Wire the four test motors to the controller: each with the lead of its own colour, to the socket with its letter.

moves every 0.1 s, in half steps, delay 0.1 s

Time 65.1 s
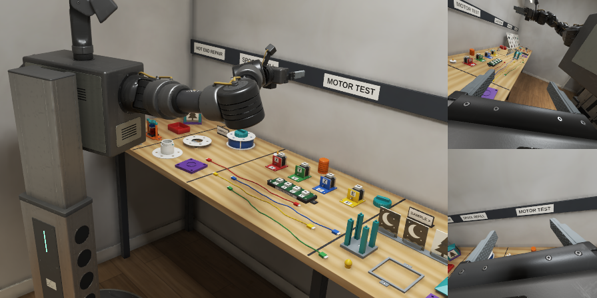C523 R557588629562507578578495438110e513583510 L415640694579507439439491421110e311663709

hold
B501500496
B505500487
B510500474
R502502499 B515499461
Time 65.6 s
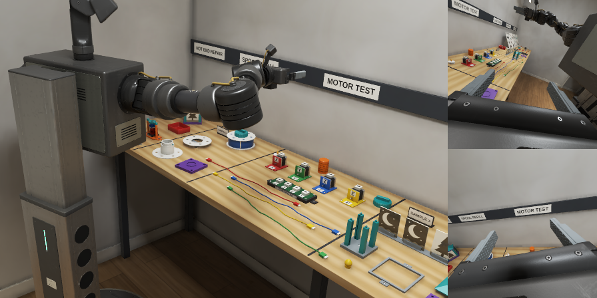C523 R558588626564507576577495436110e512583509 L418640694577507437437491423110e313663711

B519499451
L504500499 B523499443
R501500497 B526499435
L502500499 B528498428
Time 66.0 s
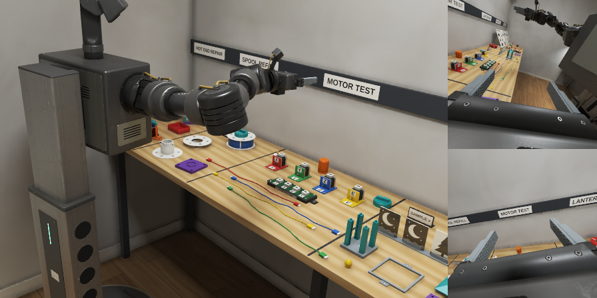C523 R565588605575507565566495425110e503583498 L438640695566507425426491433110e335663726

B529498424
B529498424
B529498427
B528498429
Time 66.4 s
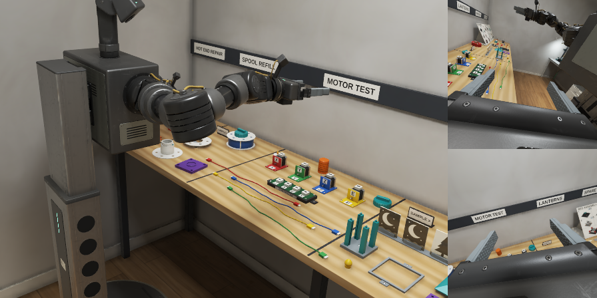C523 R571588574588507546547495412110e485583484 L467640691547507412413491452110e373664744

B525498435
L500500500 B522499445
B519499454
R498498501 B514499464
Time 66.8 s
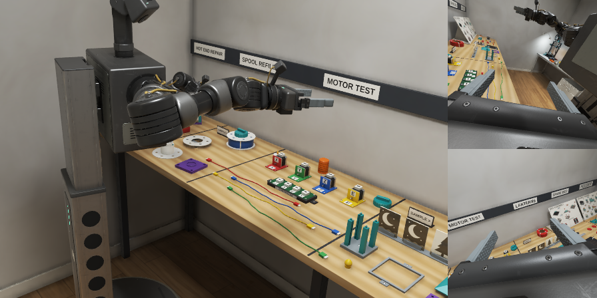C523 R570588548595507529529495405110e467583475 L490640682530507405405491469110e410663753

R499498503 B509499474
L496498501 B504499488
R499498503
hold
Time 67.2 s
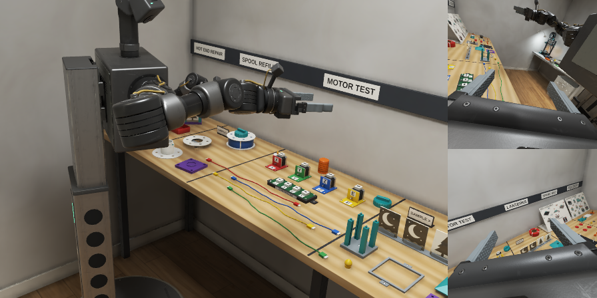C523 R568589540597507523523495403110e460583473 L497640678524507403403491476110e425663754

L499500503
hold
hold
hold
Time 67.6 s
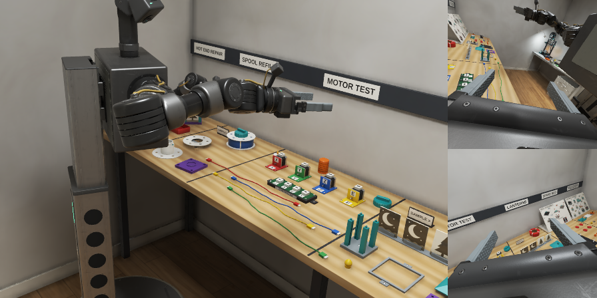C523 R568588540597507523523495403110e460583473 L497640679524507403404491475110e424663754

hold
L501504516503490503491 B500500500
R503502503500500500497 L503510533507478508475
R515508520502502506500 L503516552511466513500
R530514539503502509490 L501518561513462515467
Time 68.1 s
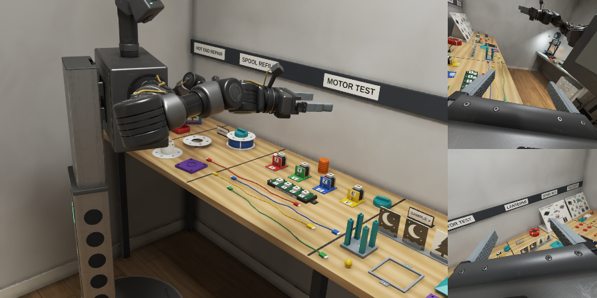C523 R568589540597507523523495403110e461583473 L497641682531510405406489468101e420663756

R537518549504502513500e602514514 L503518558513466513500
R534520546504504513500e609540518 L505514547509474509500
R530518540504504511500e623560528 L504512539507478508500
R527518537504504511500e642590545 L501510535507478508500
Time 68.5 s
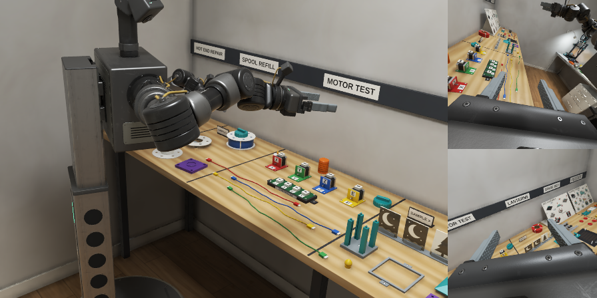C523 R574592549597514522522499402100e479586476 L497645693550521416417484446068e409660760

R522520533504504511491e638594559 L501508534506480506486
R514516529504504511500e611556556 L501508527506484504500
R510514528501504510500e569508542 L499508523504488505500e486496503
R507510527501502510500e544474530 L499506522504488505500e487494504
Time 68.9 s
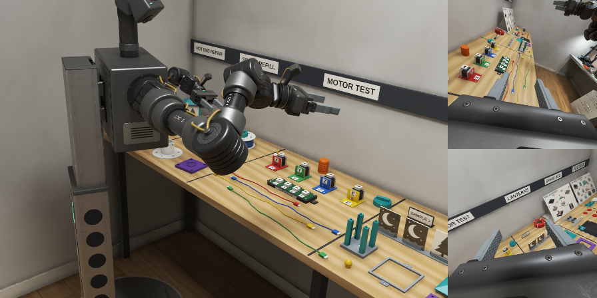C523 R579596556596521520520504402091e504601486 L498647700560527425426483435054e403658762

R504512526501502510500e528460522 L499504522503488503500e492496503
R504514524503504509500e521454518 L501504521503488503500e485492505
R506514523503504509500e519450519 L501506521504490505500
R506514525503502509500e517454520 L501508523506490504500
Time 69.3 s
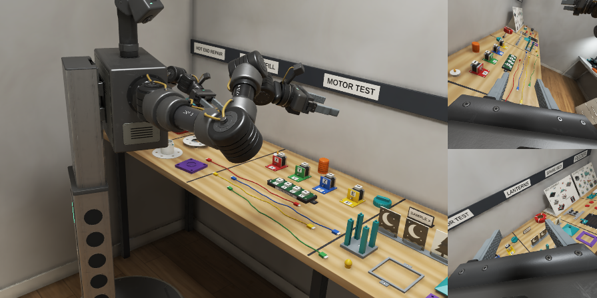C523 R580598562594527519518507402091e511594491 L498648704565531431432483429054e400657763

R504514526503502509489e515454520 L501508521504488505489
R501520534504502513500e519438532 L501508527504486505500
R495526542504504518500e525420542 L500510538506482506500
R491530547505506522500e528414554 L499512547509478508500
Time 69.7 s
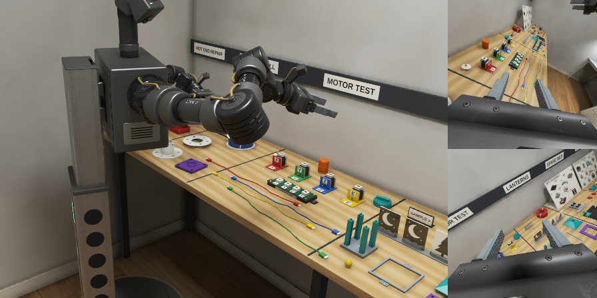C523 R581601567592533518516511402080e514584496 L498649709570535437439483423054e397655764

R489530550505506522500e530426558 L499514549509478508500
R484538558508506525488e532428570 L500516557509474509500
R468552576512508536500e530408595 L499522578511464513500
R449566593515510544489e520384618 L494526601515454518484
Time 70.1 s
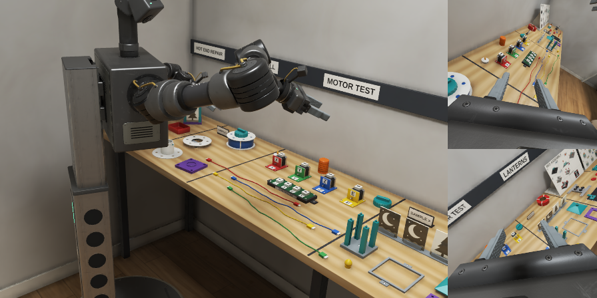C523 R579608578587546517510517402068e520568508 L498652719576543451453485413046e393651766

R434568598514512548500e515396621 L489530618516450518500
R424564595514512548490e517434608 L486532623518452517500
R418566590516512547500e522466596 L484532623516454518500
R417566585516510547492e522484585 L485528613516456516500
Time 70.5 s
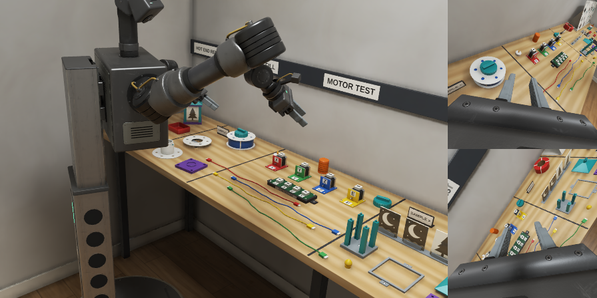C523 R566621597570570516495527404047e524549531 L496658742581556483485491402030e386644769

R413564582515510546500 L489524592513464513500
R411560580514510542494 L491518566509476509500
R409558581513508540500 L495510535504488505500
R411556580515508539495 L498502513
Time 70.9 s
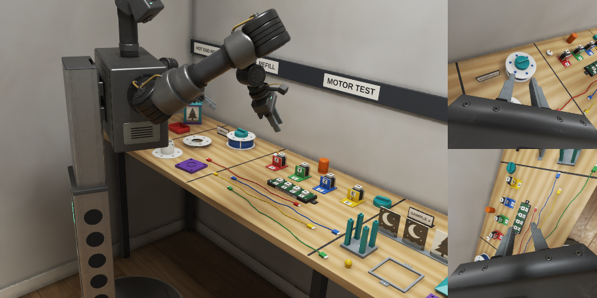C523 R549634614547586519478532408033e529546549 L493663761577564508511499401030e384640771

R415556579515508539500e525528563 L500500500501498502500
R417556580515508537500
R425556586512508536500
R434556594512508536497
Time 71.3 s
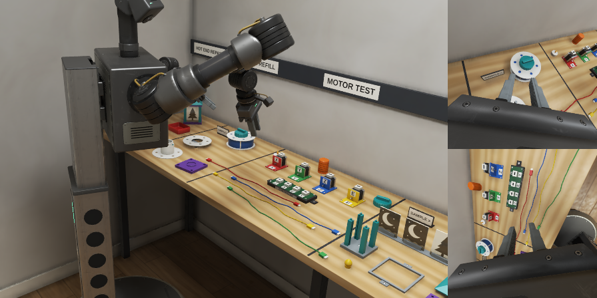C523 R531646630524594525463532413028e534551563 L493663762576565510513500401030e385639771

R444554597512508536500 L500500500
R450554597513508534500e525568561
R455554597513508532500
R457552599513508532500
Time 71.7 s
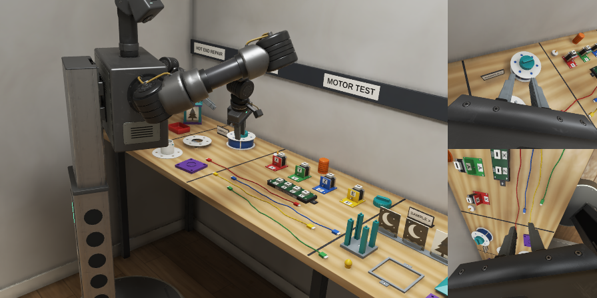C523 R518657649502595531451528418025e540564577 L493663763576565510513500401030e385639771

R458552601513508532500
R460552600513508532500
R460552600513508532500e504588556
R460552600513508532500e497586556
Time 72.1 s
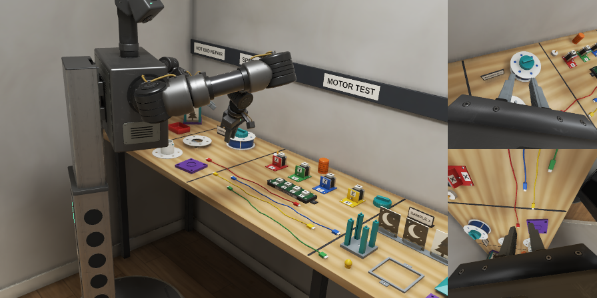C523 R509668669483591538440521422025e543581590 L493663762576565510513500401030e385639771

R461550599512508530500e491586556
R459552598512508530500e486596553
R462550595512508530500e481594551
R465552584511508528500e478592541
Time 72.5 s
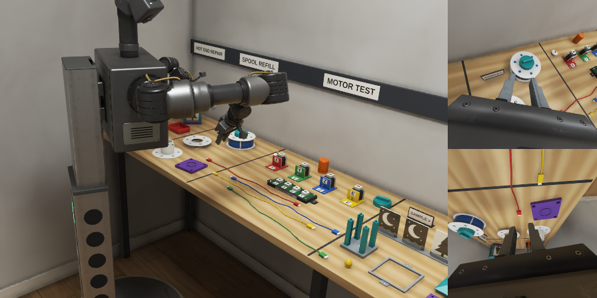C523 R500679689466582545433512427025e541599602 L493663762576565510513500401030e385639771

R470554567511508526500e477588531
R473554551509508522500e477582525
R480548540508506516500e478566516
R484540527506504513500e482552510
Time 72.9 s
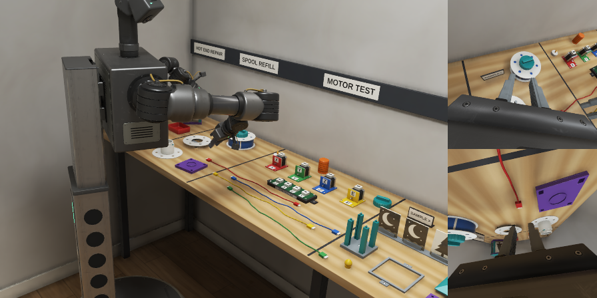C523 R493689704454572552428503431025e536616610 L493663762576565510513500401030e385639771

R491528516505504509500
R494516508
R499510503501502502500
R498506501501500502500
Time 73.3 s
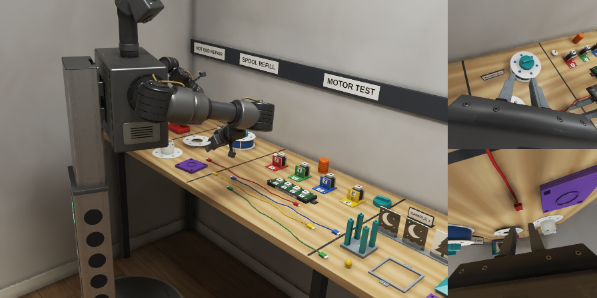C523 R490696708450567555426500433025e533624612 L493663762576565510513500401030e385639771

hold
hold
hold
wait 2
R501514502
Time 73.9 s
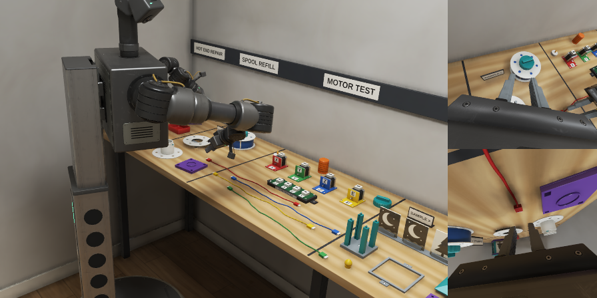C523 R490696708449566556426500433025e533625612 L493663762576565510513500401030e385639771

R499528503
R499540503
R498542501
R498536501
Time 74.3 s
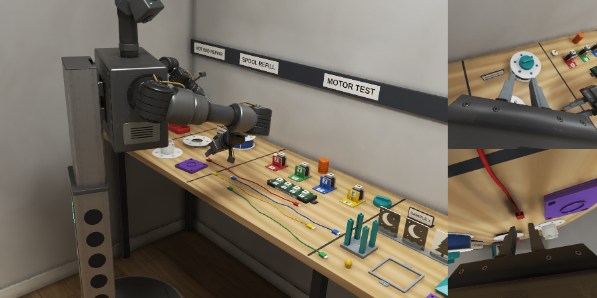C523 R490702709449566556426500433025e531628613 L493663762576565510513500401030e385639771

R498526501
R500516500
R500512500
R500508500
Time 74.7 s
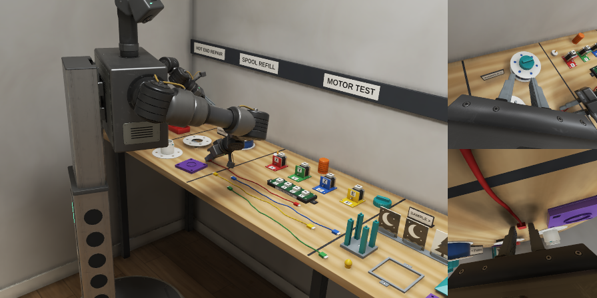C523 R489707709449566555426500433025e529632613 L493663762576565510513500401030e385639771

hold
hold
R500502500500500500475
hold
hold
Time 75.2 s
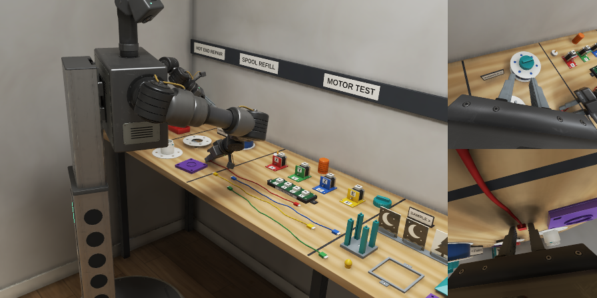C523 R489708709449566556426500433024e529633613 L493663762576565510513500401030e385639771

hold
R500498500
R500484500
R500466500
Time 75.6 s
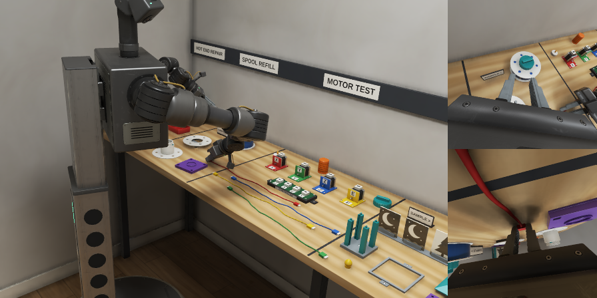C523 R489708709449566556426500433016e529633613 L493663762576565510513500401030e385639771

R502456499
R499458498
R500472500e508476499
hold
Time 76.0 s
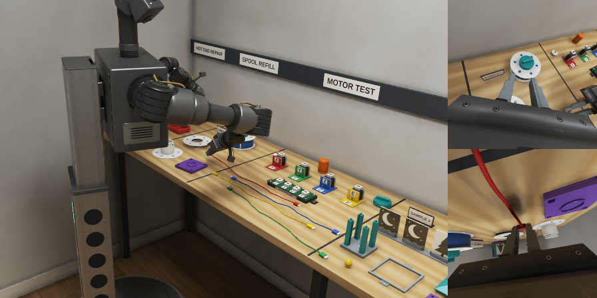C523 R489699709449566556426500433016e531629612 L493663762576565510513500401030e385639771

R500498500
hold
hold
R511480501499494490500
R523460501499486479500
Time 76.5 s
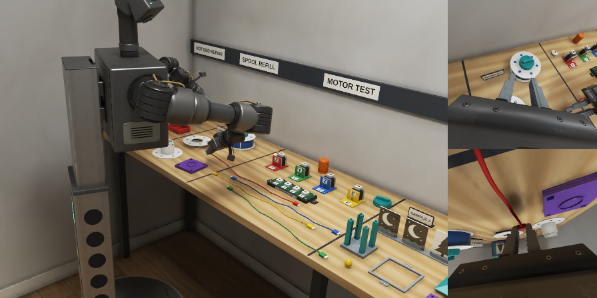C523 R489699709449566556426500433016e532627612 L493663762576565510513500401030e385639771

R537446503497476467500
R545446502497472459500
R556446503496468455500
R561452501495468453500
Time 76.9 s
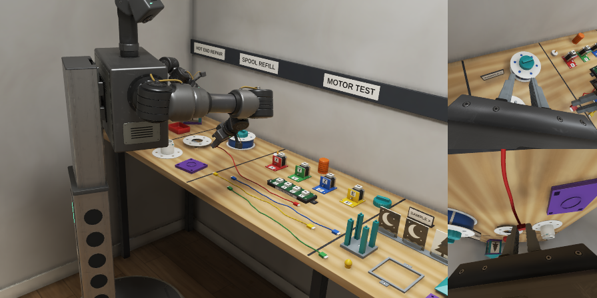C523 R496690709457576548438514423016e532612617 L493663762576565510513500401030e385639771

R567458499497466453500
R572462495497466453500
R573468492497468453500
R575470490497468453500
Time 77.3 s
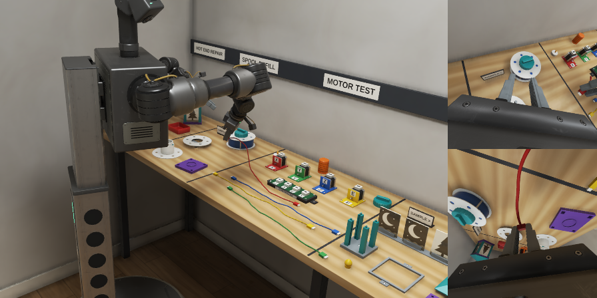C523 R510681709474589538465528411016e528593624 L493663762576565510513500401030e385639771

R578476487497468453500
R579480484497468453500e489466504
R582486479497468453500e501486496
R581492477497468453500e507494489
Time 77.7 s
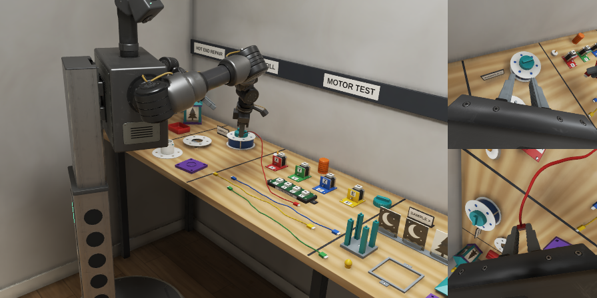C523 R525675707497594533497533406016e524582627 L493663762576565510513500401030e385639771

R580500475497466453500e510496486
R578506474497466453500e516508484
R573514473497468453500e522520478
R572524476497468453500e525532475
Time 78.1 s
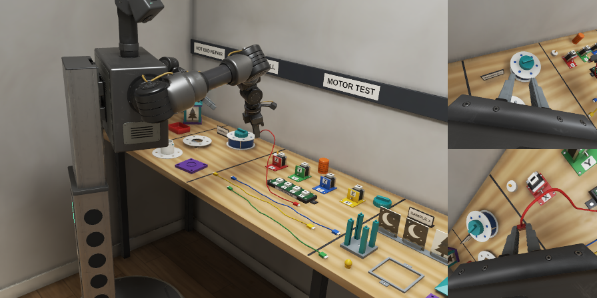C523 R542675702521592533530526408016e526582624 L493663762576565510513500401030e385639771

R571532480497466453500e526544477
R568540488497468453500e523554475
R558544496499472460500e520558483
R546542504499480471500e512558485
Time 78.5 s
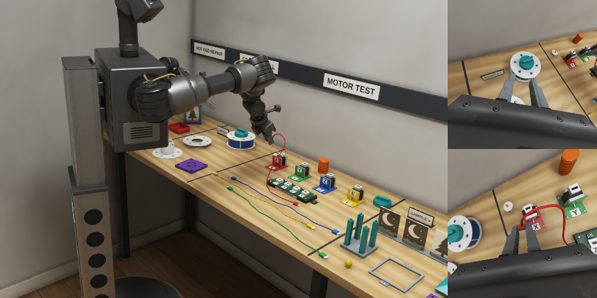C523 R556681698542582539557510418016e531590619 L493663762576565510513500401030e385639771

R530532507500488481500
R517520507501494489500
R508512504
R504506501499498498500
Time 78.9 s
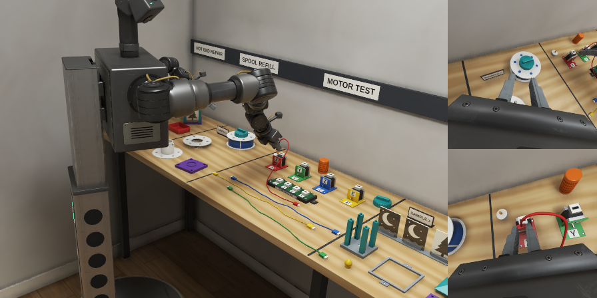C523 R563688699550575543565500424016e533599618 L493663762576565510513500401030e385639771

R502502499
hold
hold
hold
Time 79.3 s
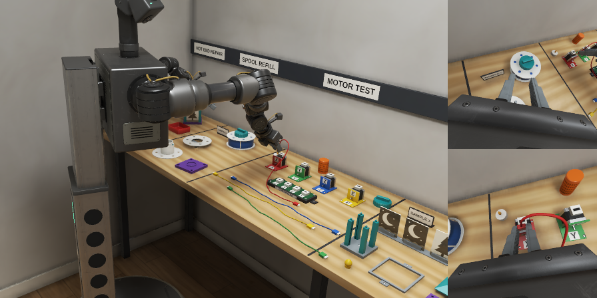C523 R564689700550575543566499425016e532600618 L493663762576565510513500401030e385639771

hold
hold
R500500500
hold
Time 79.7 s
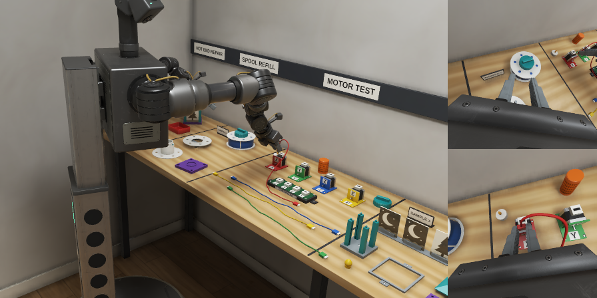C523 R564689700550575543566499425016e532600618 L493663762576565510513500401030e385639771

hold
R506500506
R514500510e501514502
R518502515e500524500
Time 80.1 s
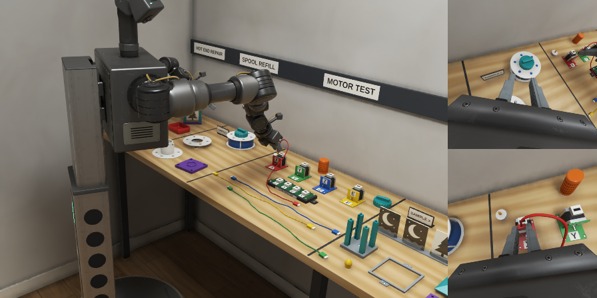C523 R564689700550575543566499425016e532600619 L493663762576565510513500401030e385639771

R519502513e500522500
R514506510
R509508508
R504508505
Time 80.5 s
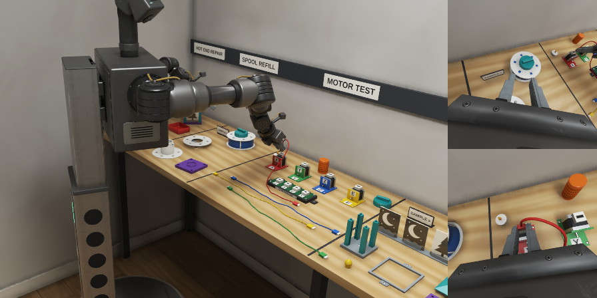C523 R568690703550575543566499425016e532605619 L493663762576565510513500401030e385639771

R500508500
R499510498
R499510498
R497510499
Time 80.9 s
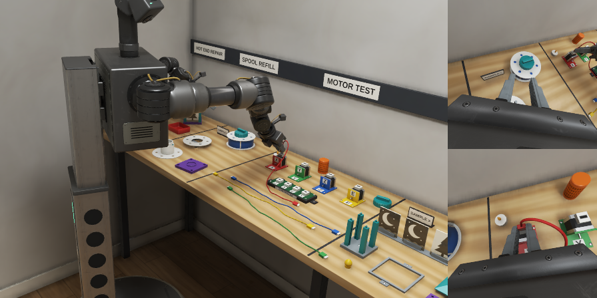C523 R568691703550575543566499425016e531606620 L493663762576565510513500401030e385639771

R495512497
R490514501
R487518504
R497518497
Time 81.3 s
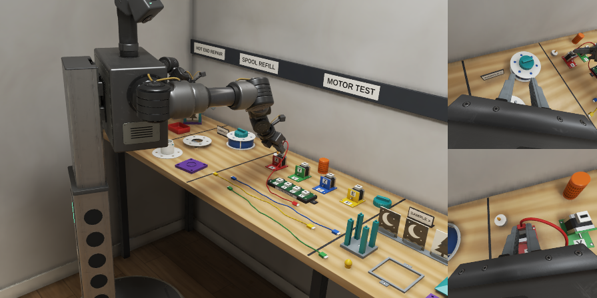C523 R568692703551574544566499424016e531607620 L493663762576565510513500401030e385639771

R507520489
R506526492
R497530497
R496530499
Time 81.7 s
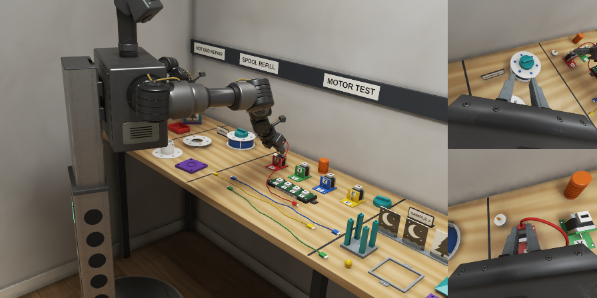C523 R568692703550574545566500425016e532608619 L492663762576564510513500401030e385639771

hold
hold
hold
hold
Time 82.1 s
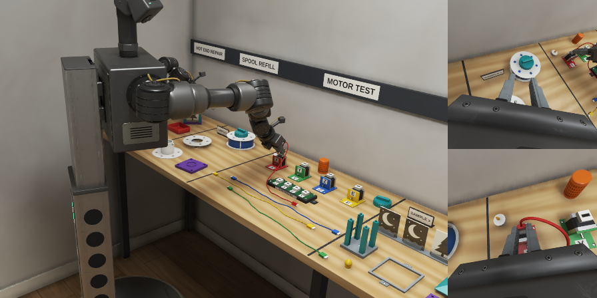C523 R568693703552573544566499425016e531609620 L493663762576564510513500401030e385639771

R497510499
R500500500
R500498500
hold
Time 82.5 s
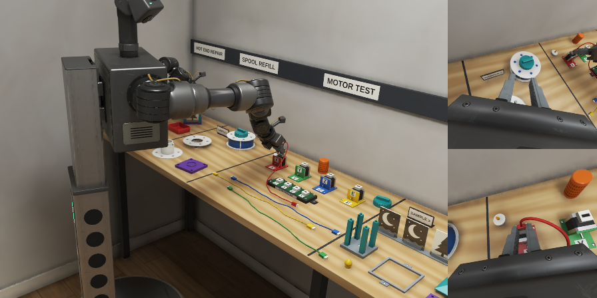C523 R568693703550575544566499425016e531608620 L493663762576565510513500401030e385639771

hold
hold
hold
hold
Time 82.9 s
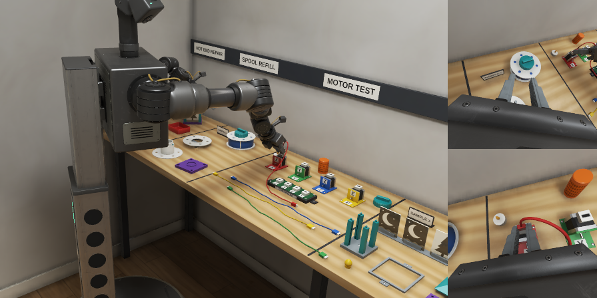C523 R568693703550575543566499425016e531608620 L493663762576565510513500401030e385639771

hold
hold
hold
hold
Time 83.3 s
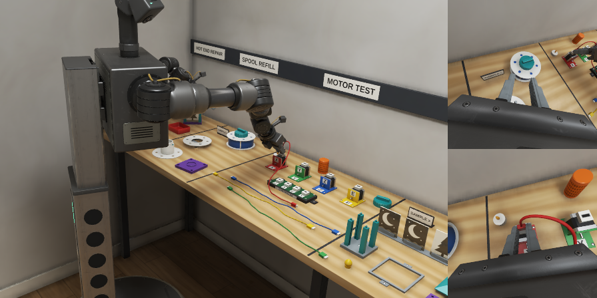C523 R568693703550575543566499425016e531608620 L493663762576565510513500401030e385639771

hold
hold
hold
hold
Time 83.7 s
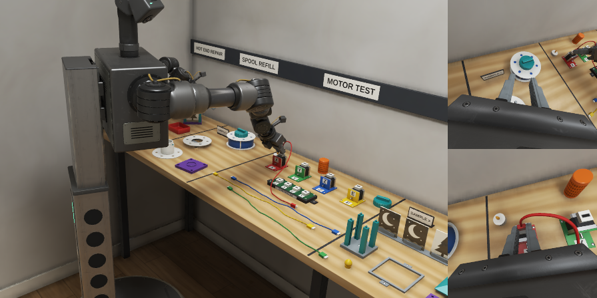C523 R568693703550575543566499425016e531608620 L493663762576565510513500401030e385639771

hold
hold
hold
R500498500500500500510
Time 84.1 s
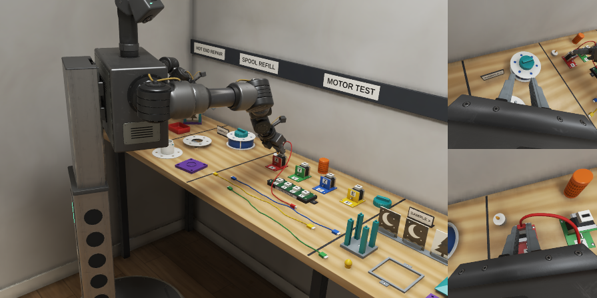C523 R568693703550575543566499425016e531608620 L493663762576565510513500401030e385639771

hold
hold
hold
R497496497 L503500495498498501500
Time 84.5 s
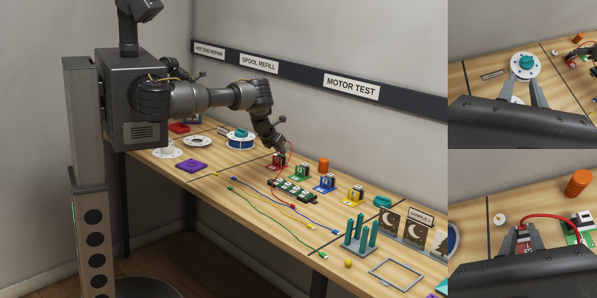C523 R568693704550575543566499425026e531608620 L493663762576565510513500401030e385639771

R487480487 L513504475491492503500
R478460478 L526508451479484507497
R471444463502500499500 L537512427470476510500e599494513
R470438447502502499500 L544516411465472514500e623480516
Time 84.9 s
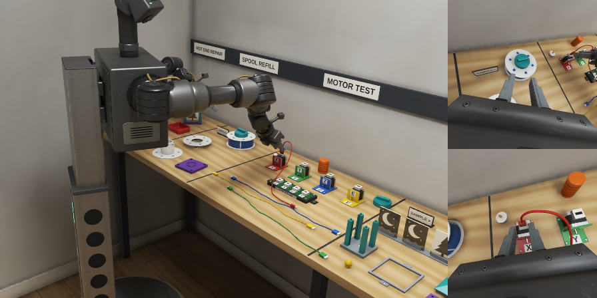C523 R565688701550575543566499425026e533604618 L496665756573568509521490403030e392640772

R480444422501502497500 L546516404461470515500e636466509
R494456399503502497500e535448416 L547516400459466516500e639448504
R504464385503502497500 L545516396457464516500e636436497
R508470377503502497500 L545516394457464516497e632438483
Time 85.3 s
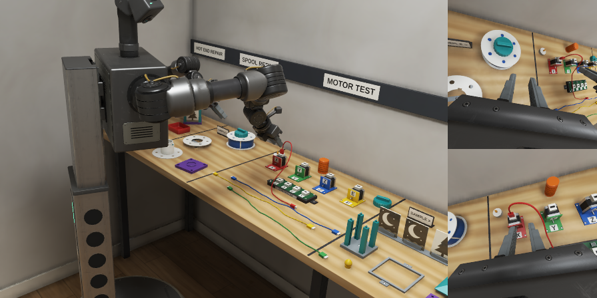C523 R562677684552573544565500424026e540592605 L506668736565576504544468416027e418634774

R509474377503502497500 L544518392457466516500e621448472
R511474374503502497500 L545518390455464517500e614452464
R511478374503502497500 L547518387455464517500e606452458
R509480375503502497500 L549518387457464516500e599448454
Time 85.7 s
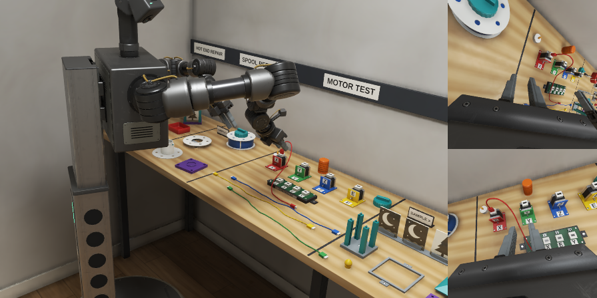C523 R564671659554571545564500423026e546585582 L516672714556583495566452443024e444622769

R509482375501502497500 L552516384457466516500e592454448
R509482375501502497500 L554516383455466517497e583484439
R508486377503502497500e478532341 L554516383456466515500e571516436
R509486375503502497500e462544329 L553518381458466514500e565534430
